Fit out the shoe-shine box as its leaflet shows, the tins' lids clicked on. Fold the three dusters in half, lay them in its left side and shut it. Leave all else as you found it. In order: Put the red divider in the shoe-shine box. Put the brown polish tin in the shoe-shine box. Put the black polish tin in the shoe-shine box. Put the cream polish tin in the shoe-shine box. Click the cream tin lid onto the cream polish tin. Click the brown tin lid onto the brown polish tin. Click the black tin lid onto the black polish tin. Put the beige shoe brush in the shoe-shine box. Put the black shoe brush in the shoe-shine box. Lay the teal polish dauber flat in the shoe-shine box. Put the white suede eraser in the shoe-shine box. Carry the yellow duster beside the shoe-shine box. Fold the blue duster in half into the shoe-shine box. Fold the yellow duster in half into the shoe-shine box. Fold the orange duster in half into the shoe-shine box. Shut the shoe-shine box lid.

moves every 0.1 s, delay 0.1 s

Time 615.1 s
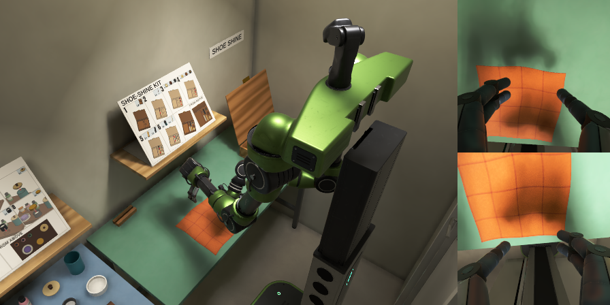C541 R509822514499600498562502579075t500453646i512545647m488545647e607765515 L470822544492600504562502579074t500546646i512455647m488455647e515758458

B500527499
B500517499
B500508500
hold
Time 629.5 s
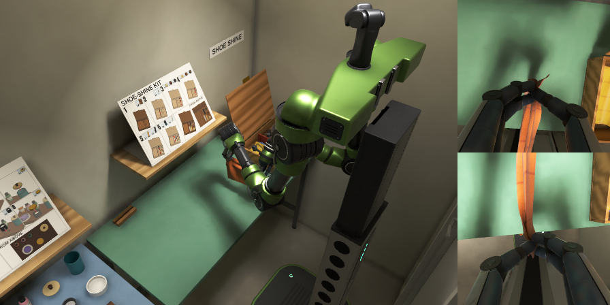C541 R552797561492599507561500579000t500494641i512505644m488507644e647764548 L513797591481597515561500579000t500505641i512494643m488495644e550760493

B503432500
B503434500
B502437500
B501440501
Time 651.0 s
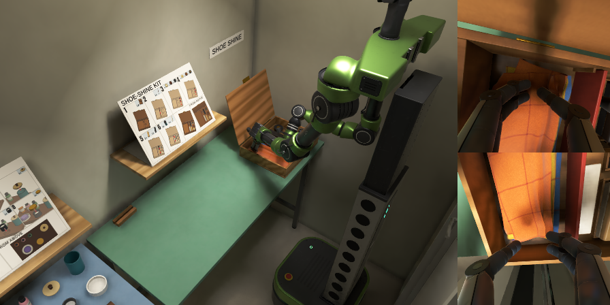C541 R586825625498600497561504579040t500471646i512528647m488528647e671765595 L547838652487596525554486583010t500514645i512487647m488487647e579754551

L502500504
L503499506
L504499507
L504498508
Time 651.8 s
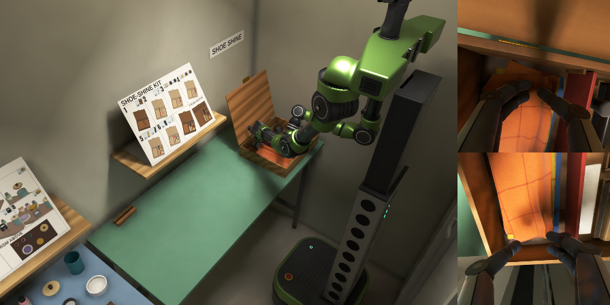C541 R586825626498600497561504579040t500471646i512528647m488528647e671765595 L549838656487596525554486583010t500514645i512487647m488487647e578752555

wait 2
L500500499
hold
L501500500
L501500501
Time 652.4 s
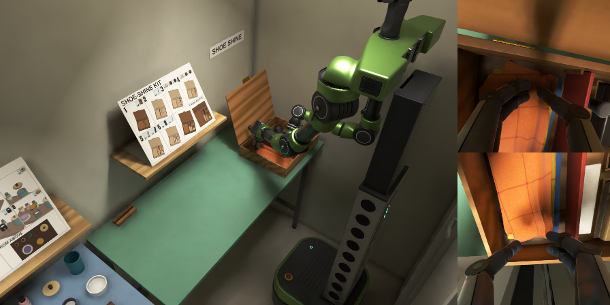C541 R586825625498600497561504579040t500471646i512528647m488528647e671765595 L549838657487596525554486583010t500514645i512487647m488487647e578752556

L502500503
L503500504
L503499505
L503499505
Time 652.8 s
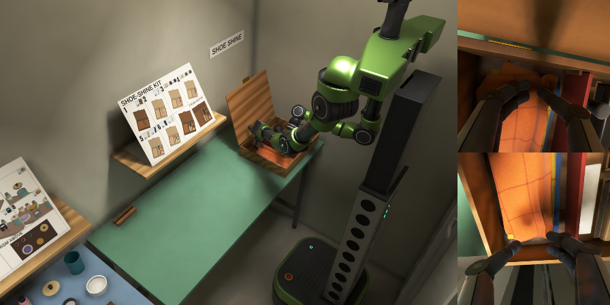C541 R586825626498600497561504579040t500471646i512528647m488528647e671765595 L549838658487596525554486583010t500514645i512487647m488487647e578750557

hold
hold
hold
hold
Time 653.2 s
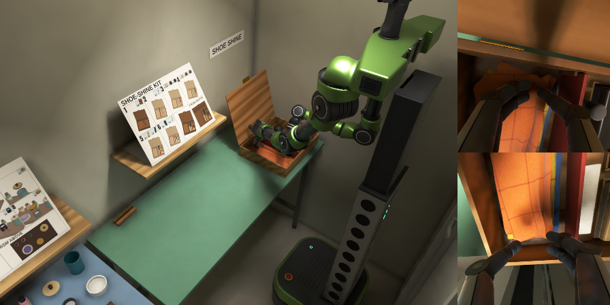C541 R586825625498600497561504579040t500471646i512528647m488528647e671765595 L550838659487596525554486583010t500514645i512487647m488487647e578750559

L501499499
hold
L502500501
L502500502
L503500504
L503499505
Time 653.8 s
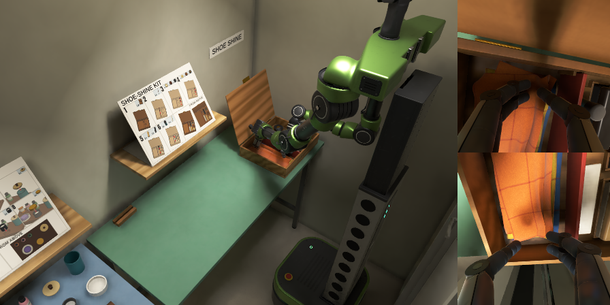C541 R586825626498600497561504579040t500471646i512528647m488528647e671765595 L550839660487596525554486583010t500514645i512487647m488487647e577749560

L503498505
L503498504
hold
hold
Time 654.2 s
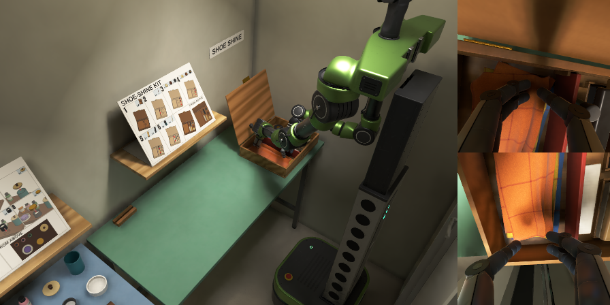C541 R586825626498600497561504579040t500471646i512528647m488528647e671765595 L551839662487596525554486583010t500514645i512487647m488487647e577748562

hold
L500499497
L499500496
L498500493
L498500492
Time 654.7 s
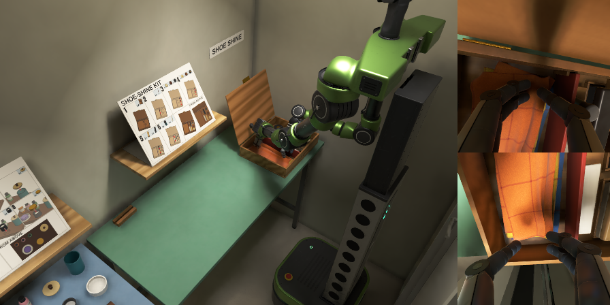C541 R586825626498600497561504579040t500471646i512528647m488528647e671765595 L551839661487596525554486583010t500514645i512487647m488487647e577748561

L497499490
L497499489
L497498490
L498500491
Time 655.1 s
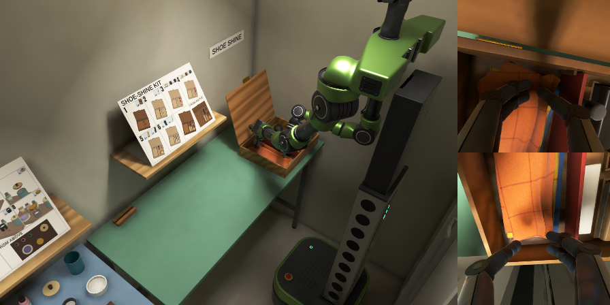C541 R586825626498600497561504579040t500471646i512528647m488528647e671765595 L550839658487596525554486583010t500514645i512487647m488487647e578751557

L499499494
hold
L500499498
hold
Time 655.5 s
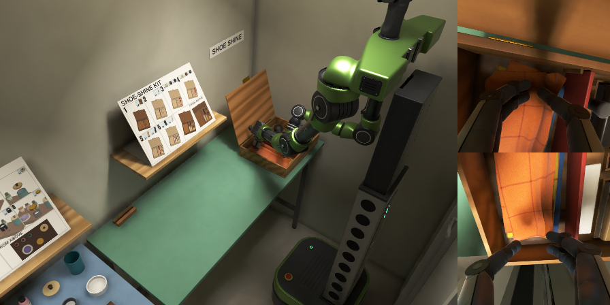C541 R586825626498600497561504579040t500471646i512528647m488528647e671765595 L549839657487596525554486583010t500514645i512487647m488487647e578751556

hold
L500500499
L500501498
L500501497
L500500496
L499499494
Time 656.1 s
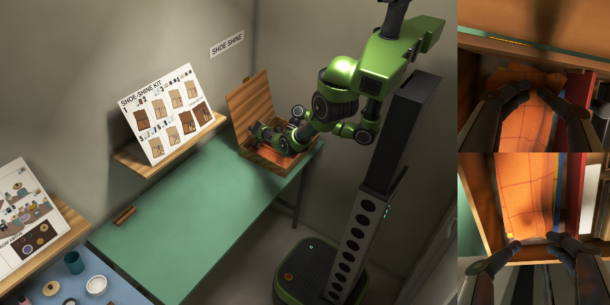C541 R586825626498600497561504579040t500471646i512528647m488528647e671765595 L549839657487596525554486583010t500514645i512487647m488487647e578751556

L498499491
L497499490
L497499491
L498500493
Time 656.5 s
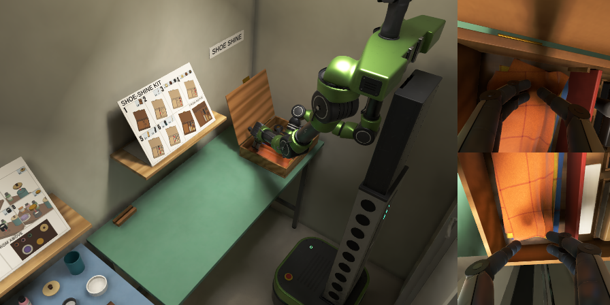C541 R586825626498600497561504579040t500471646i512528647m488528647e671765595 L548839654487596525554486583010t500514645i512487647m488487647e578753553

hold
hold
hold
L500497498
L500494496
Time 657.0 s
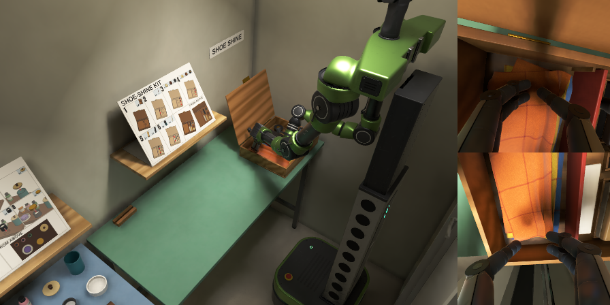C541 R586825626498600497561504579040t500471646i512528647m488528647e671765595 L548839653487596525554486583009t500514645i512487647m488487647e579753552

L498494492
L496496489
L496501489
L498503493
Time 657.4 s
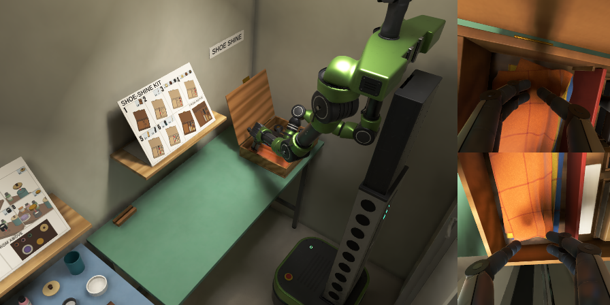C541 R586825626498600497561504579040t500471646i512528647m488528647e671765595 L547838651487596525554486583010t500514645i512487647m488487647e579755549

L499503497
L501502499
L501500502
L503500505
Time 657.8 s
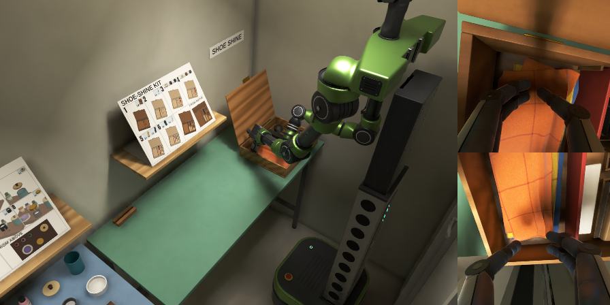C541 R586825625498600497561504579040t500471646i512528647m488528647e671765595 L547839650487596525554486583010t500514645i512487647m488487647e579755549

L503499507
L504499509
L504499509
L505499509
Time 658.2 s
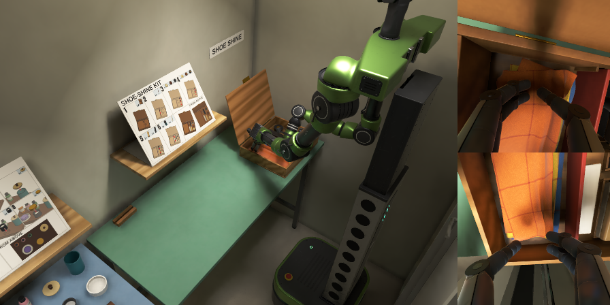C541 R586825625498600497561504579040t500471646i512528647m488528647e671765595 L548839652487596525554486583010t500514645i512487647m488487647e579753552

L505499509
L504499508
L503499505
Lm500501499
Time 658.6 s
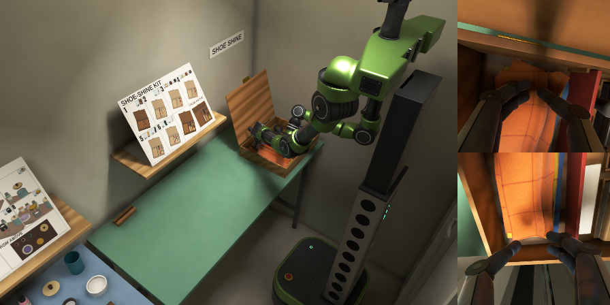C541 R586825626498600497561504579040t500471646i512528647m488528647e671765595 L549839656487596525554486583010t500514645i512487647m488487647e578752555

hold
hold
Lm500499500
hold
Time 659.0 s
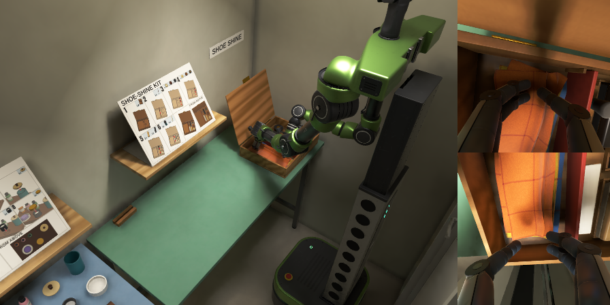C541 R586825625498600497561504579040t500471646i512528647m488528647e671765595 L549839656487596525554486583010t500514645i512487647m488487646e578752555

hold
L500499500
L501499502
L501499504
L502499505
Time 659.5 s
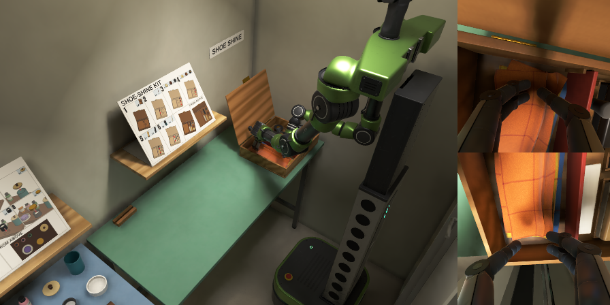C541 R586825625498600497561504579040t500471646i512528647m488528647e671765595 L549839657487596525554486583010t500514645i512487647m488487646e578751556

L502499505
L501499505
L501499504
hold
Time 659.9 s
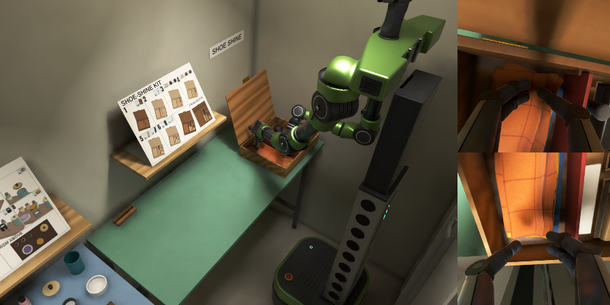C541 R586825626498600497561504579040t500471646i512528647m488528647e671765595 L549839659487596525554486583010t500514645i512487647m488487646e577749559

hold
hold
hold
L500492499t500501500i500499499
L500486498t500505500i500496499m500496500
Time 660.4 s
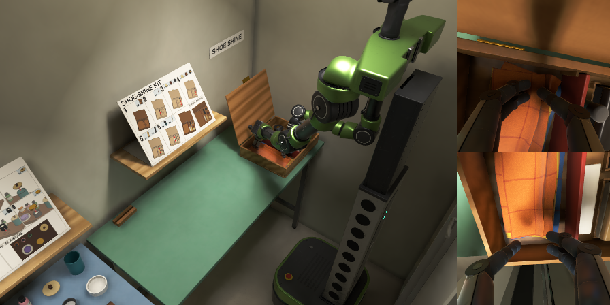C541 R586825626498600497561504579040t500471646i512528647m488528647e671765595 L549839659487596525554486583010t500514645i512487647m488487646e577749559

L500477496t500505500i500495500m500495500
L501472493t500504500
L500467491t500506500i500493500m500494500
L500467489i500495500
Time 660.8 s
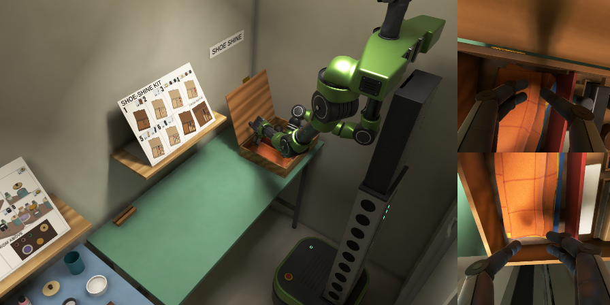C541 R586825626498600497561504579040t500471646i512528647m488528647e671765595 L550830658487596525554486583021t500519645i512482646m488482646e580753553

L499468486498501501500t500509500i500491500m500491500
L499469485496502502500t500504500i500496500m500496500
L498472484494502503500t500509500i500491500m500491500
L497475484494502503500t500504500i500496500m500496500
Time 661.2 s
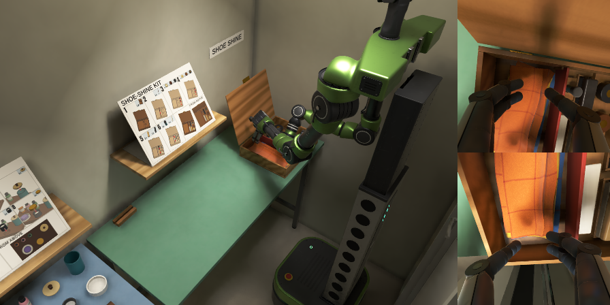C541 R586825625498600497561504579040t500471646i512528647m488528647e671765595 L549820653486597522556490582036t500527645i512474646m488474646e582756548

L497480486494502503500t500507500i500493500m500493500
L498485489
L500491493497501501500
hold
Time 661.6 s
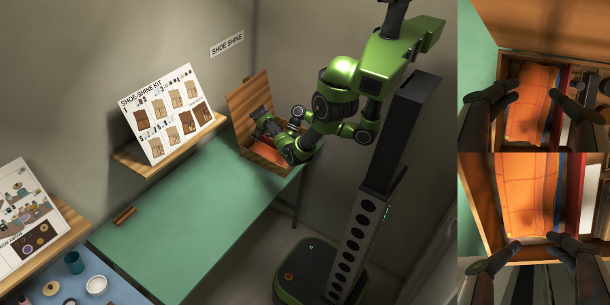C541 R586825625498600497561504579040t500471646i512528647m488528647e671765595 L548814649484597517558496582049t500534645i512468647m488468646e582757546

L500498498
hold
hold
R502492499501499500500t500498500i500502500m500502500 L495490499502504506500
R505484499t500496500i500504500m500504500 L488479499505509512500
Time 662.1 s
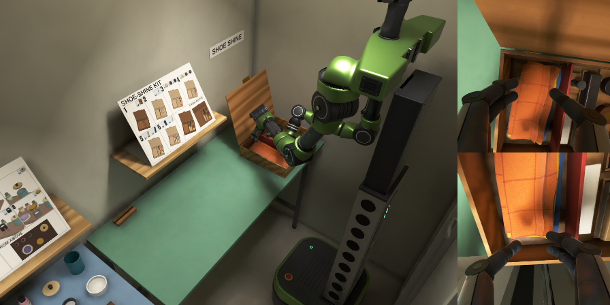C541 R586824626498600497561504579040t500471646i512528647m488528647e671765595 L548813649482597517559497581050t500534645i512467647m488467646e582757546

R512475496502500499500t500494500i500506500m500506500 L480465499508515520500
R519472492502500498500t500496500i500503500m500503500 L475455500510518525500
R526474486503500498500t500493500i500506500m500507500 L474448501510520528500
R529480482502500500500t500496500i500504500m500504500 L475445502509520529500
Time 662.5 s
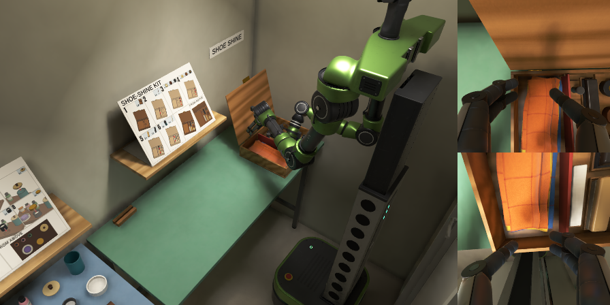C541 R591816624499600499560501580051t500465646i512533647m488533647e676764592 L540800650463587531573506568050t500534645i512467647m488467646e584759542

R532489479501500500500t500494500i500507500m500506500 L477444503509521530500
R533496477t500497500i500504500 L479444504508521532500
R534501476499500499500t500495500i500505500m500505500 L481445505507523534500
R534503476499500498500m500504500 L484447507506524537500
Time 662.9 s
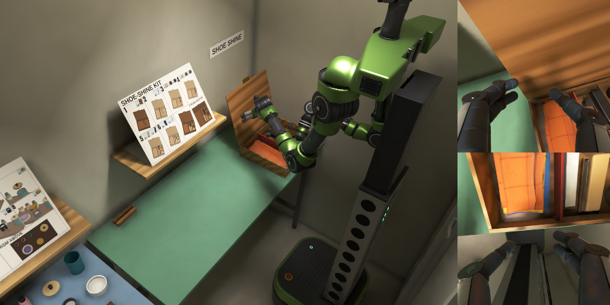C541 R603813617499600500561500580063t500460646i512539647m488539647e687762585 L532780651445566551581530550050t500534645i512467647m488467646e584760539

R534505476498500497500t500496500i500504500m500504500 L488454509504526538500
R534506476498500497500t500496500i500504500m500504500 L492462513502526539500
R534509476498500497500t500496500i500504500m500504500 L496467516500527538500
R533512477498500497500t500496500i500504500m500504500 L500469519499527538500
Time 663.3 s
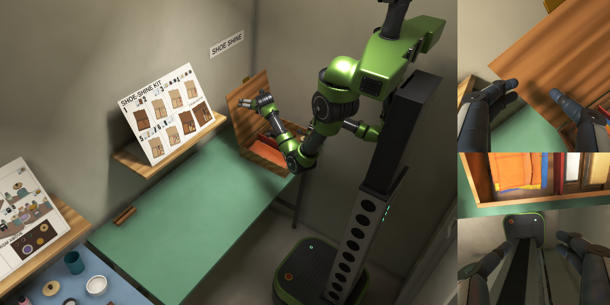C541 R614815609502600498561500580072t500455646i512544647m488544647e697758579 L528766656440538570572564527050t500534645i512467647m488467646e584760538

R532517479498499496500t500497500i500504500m500504500 L504468521499528538500
R531521480498499496500t500496500i500504500m500504500 L508468523499528539500
R529525482499498496500 L511467523498528539500
R528527483500498496500t500497500i500503500m500503500 L513467523498528539500
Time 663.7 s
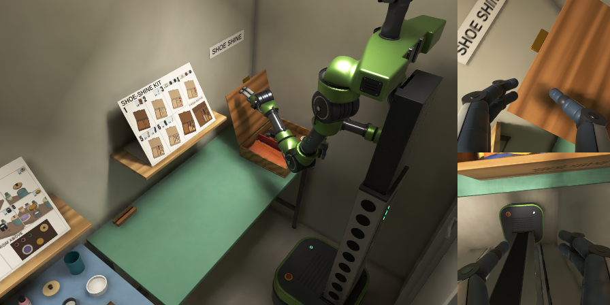C541 R625822602507600496560499580080t500451646i512548647m488548647e705754574 L530754664454515588542591506050t500534645i512467647m488467646e583759541

R527528485500498496500 L515468522498528538500
R527529486500498497500t500498500i500503500m500503500 L516469521498528538500
R527529487500498497500 L517471519497527539500
R528529487501497497500t500498500i500503500m500502500 L518473517496526539500
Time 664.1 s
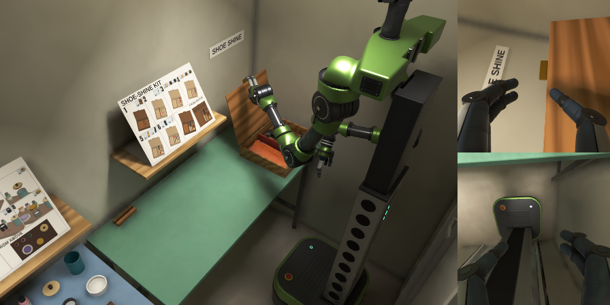C541 R634832598511599496558497582085t500449646i512551647m488551647e709751572 L535744672481503598498600496050t500534645i512467647m488467646e581757546

R528528487501497497500i500502500 L518476515496526539500
R529528487501496497500t500498500i500502500m500502500 L518478514495526539500
R529528488501497497500t500498500 L516481513495525540500
R529528488501496497500t500498500i500502500m500502500 L514482512494525540500
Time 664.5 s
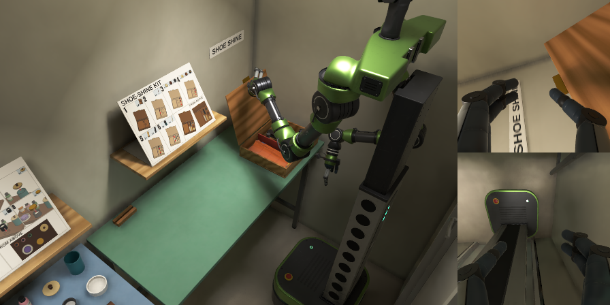C541 R644842594515599498554494584089t500447646i512553647m488552647e712749571 L542736678509507599452588498050t500534645i512467647m488467646e578753552

R529527488501496497500m500502500 L510484511494524541500
R530526487501496497500t500498500i500502500m500502500 L508485510493524541500
R531525488502496497500 L504486510492523541500
R532525487502496496500t500498500i500502500m500502500 L500489511491522540500
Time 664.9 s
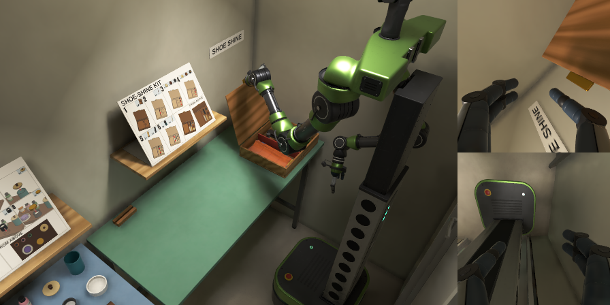C541 R654851591519598500550491586092t500445646i512554647m488554647e714747570 L545732682529525592418556510050t500534645i512467647m488467646e575749560

R533524487502496496500 L495492513490522540500
R532523488501495497500t500498500i500502500m500502500 L490496516489522540500
R533522488501495497500 L484498519488522540500
R533522488501495497500t500498500m500502500e500496491 L479499521486521540500
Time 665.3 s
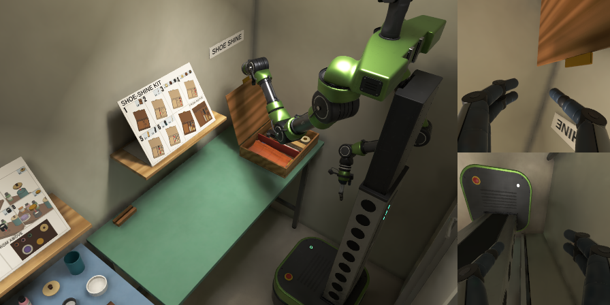C541 R665859587522597502545488589096t500443646i512556647m488556647e717746569 L542731688534552579406517529050t500534645i512467647m488467646e571740569

R534521487501495497500e501496493 L473500525484521539500
R535520487501495497500i500501500e506497502 L469502530483521536500
R533518488501495497500 L468512529482518528500
R531515489501496497500t500499500i500502500m500501500 L472522525483514519500
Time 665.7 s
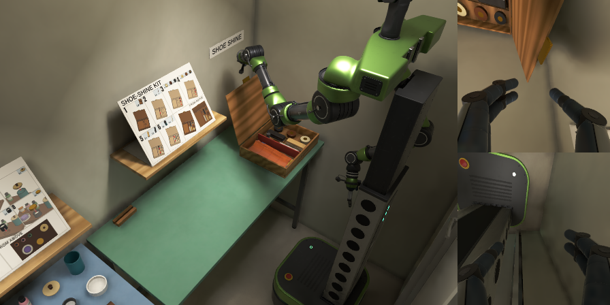C541 R676866583526596505539485591098t500442646i512557647m488557647e718744570 L532733697523578558415487552050t500534645i512467647m488467646e566724582

R525512491500497498500 L480527516485509510500
R519508493500497498500 L487525507489505504500
R511505495 L494516501
hold
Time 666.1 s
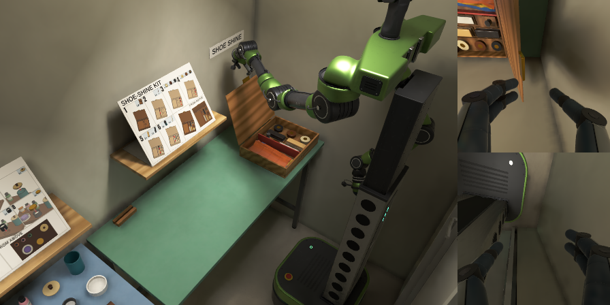C541 R684870581528596506535484592100t500441646i512558647m488558647e720744571 L526742701521588543421489561050t500534645i512467647m488467646e563712588

hold
hold
hold
hold
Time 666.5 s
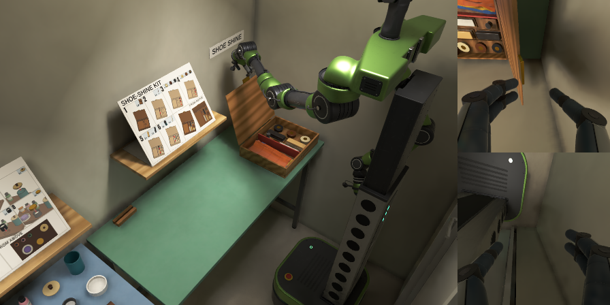C541 R684870581528596506535484592100t500441646i512558647m488558647e720744570 L526742701521588543421489561050t500534645i512467647m488467646e563712589

hold
hold
hold
L500499497
hold
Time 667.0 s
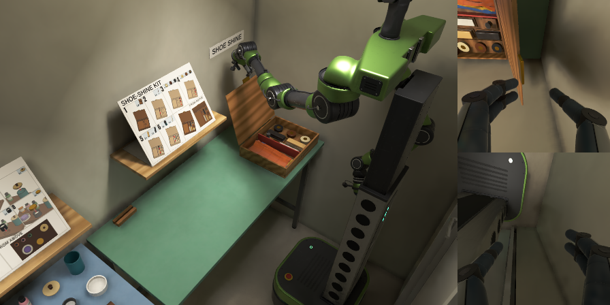C541 R684870581528596506535484592100t500441646i512558647m488558647e720744570 L526742701521588543421489561050t500534645i512467647m488467646e563712589

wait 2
L502502497t500499500i500501500
L504505496t500499500i500501500
L506510494t500496500i500503500m500503500
L507513493500500499500t500497500i500503500
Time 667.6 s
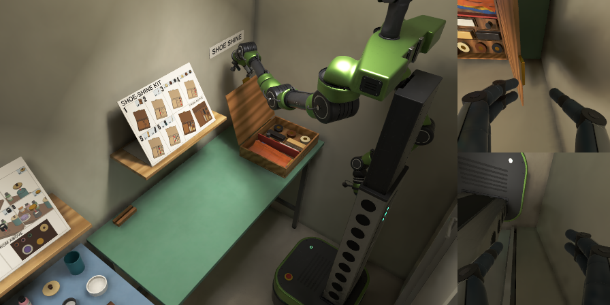C541 R684870581528596506535484592100t500441646i512558647m488558647e720744570 L527744701521588543421489561049t500533645i512468647m488467646e564714588

L507516492t500495499i500504499m500504500
L507518492t500488497i500509498m500509498
L506518494t500499500i500501500m500501500
L505518494t500493499i500506500m500506500
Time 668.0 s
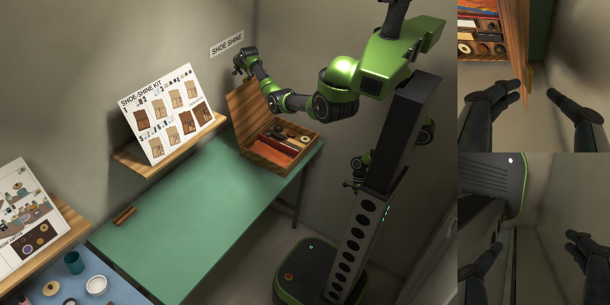C541 R684870581528596506535484592100t500441646i512558647m488558647e720744570 L529749699521588543421489561034t500525644i512474645m488474645e565719586

L504517495t500500501i500501501m500501501
L504515495t500497500i500502500m500502500
L504513495t500489497i500508498m500509498
L503509496t500500501i500501500m500501500
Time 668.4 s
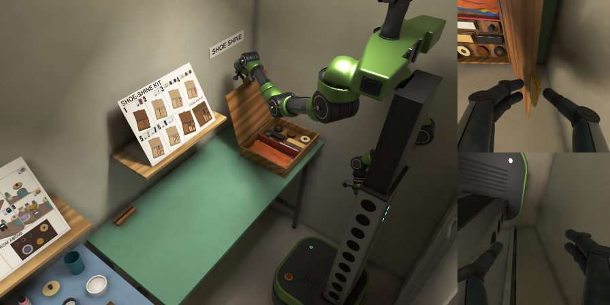C541 R684870581528596506535484592100t500441646i512558647m488558647e720744570 L531755698522588543421490561030t500523644i512476646m488476646e566722584

L502505497t500492498i500507499m500507499
Lt500504502i500499501m500499501
Lt500496499i500503500m500503500
Lt500505502i500498501m500498501
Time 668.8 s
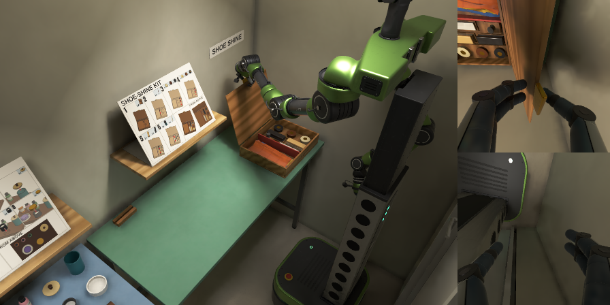C541 R684870581528596506535484592100t500441646i512558647m488558647e720744570 L532757697522588543421489561020t500518644i512481646m488481646e567723583

hold
Li500498501
hold
hold
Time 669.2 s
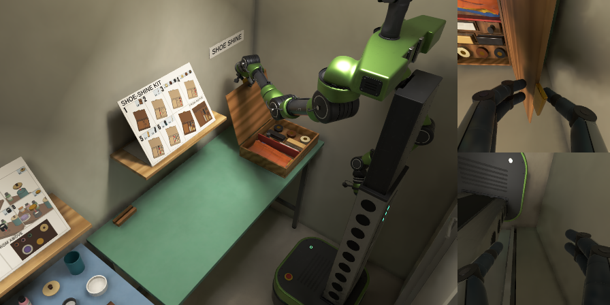C541 R684870581528596506535484592100t500441646i512558647m488558647e720744570 L532757697522588543421489561026t500522645i512479647m488479646e567723583

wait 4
L502498496500500501500t500499500i500501500
L504497494t500493498i500506499m500505499
L508496492501500502500t500497500i500503500m500502500
L510495490t500494498i500505499m500504499
L514495488502500502500t500487495i500510496m500510497
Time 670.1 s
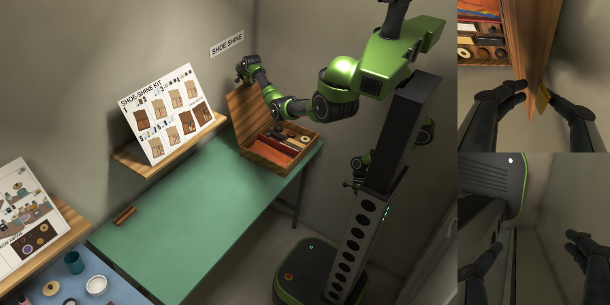C541 R684870581528596506535484592100t500441646i512558647m488558647e720744570 L533757696520588544421488560019t500519645i512483646m488482646e568726582

L517494486502500503500t500481492i500514495m500514495
R500500498 L520494483503500504500t500487495i500509497m500509497
L523493480503500504500t500508504i500494503m500493503
L526494477504500504500t500511505i500494503m500490505
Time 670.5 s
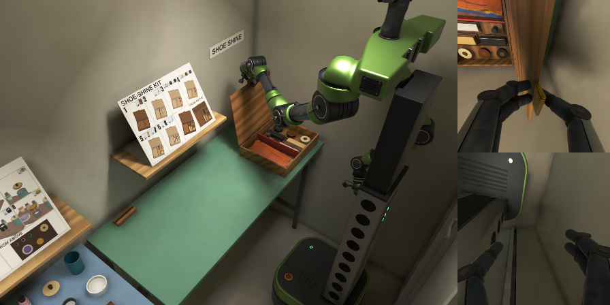C541 R684870581528596506535484592100t500441646i512558647m488558647e719744570 L540755691516587546422483560006t500511643i512487645m488490643e573734577

L529495476504500505500t500511504i500493503m500490504
L531497474504500506500t500507502i500498501m500497501
L534498473504500506500
L534501472505500506500t500499499i500501499
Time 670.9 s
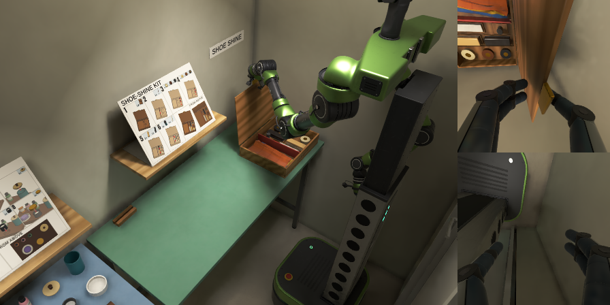C541 R684870581528596506535484592100t500441646i512558647m488558647e719744569 L548753684511586550423476559025t500524647i512482647m488482647e580744568

L533502474505500505500t500497499
L523502481503500504500t500496499
L512500489t500496499
Lt500496499
